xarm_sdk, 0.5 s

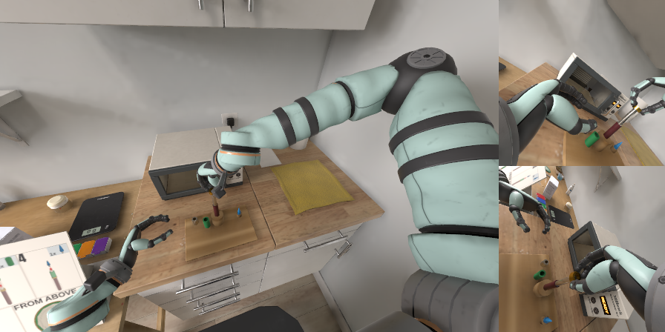R 436 -29 314, 3 -4 -100, 77 64 0, 13, tips 12 26 105, 19 53 104, 4 50 101. L 401 110 249, 26 -96 -7, -97 -26 0, 33, tips 13 -16 104, 18 -62 106, 4 -62 105. Base. Camera 114 -26 673, 71 -24 -66, -30 -95 2
right.set_servo_cartesian([436.0, -28.7, 314.2, -179.8, 3.1, 129.9])
right.set_gripper_position(137)
right.move_thumb(12.1, 26.4, 105.2)
right.move_index(19.5, 53.4, 103.7)
right.move_middle(3.9, 50.5, 100.8)
left.set_servo_cartesian([401.3, 109.8, 248.7, 179.8, -86.3, -74.8])
left.set_gripper_position(348)
left.move_thumb(12.7, -16.3, 104.3)
left.move_index(17.9, -61.8, 105.6)
left.move_middle(3.5, -61.9, 105.3)
base.move(0.0, 0.0, 0.0)

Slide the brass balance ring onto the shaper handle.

right.set_servo_cartesian([435.8, -29.3, 302.8, -180.1, 4.1, 129.9])
right.set_gripper_position(0)
right.move_thumb(12.3, 36.3, 102.7)
right.move_index(18.8, 49.0, 102.4)
right.move_middle(4.1, 46.7, 99.4)
left.set_servo_cartesian([401.2, 109.8, 248.8, 179.9, -86.3, -74.9])
left.set_gripper_position(349)
left.move_thumb(12.7, -16.2, 104.3)
left.move_index(18.0, -61.6, 105.7)
left.move_middle(3.5, -61.6, 105.5)
